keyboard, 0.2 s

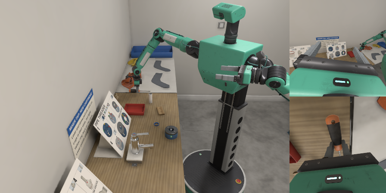R -106 998 1799, 0 100 0, 3 0 100, 26. L 321 407 878, -88 7 46, 47 7 88, 110. Base. Camera 1899, -2 51 86, 100 4 0

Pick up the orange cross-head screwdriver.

R> r53 k1 q5 l1 x26
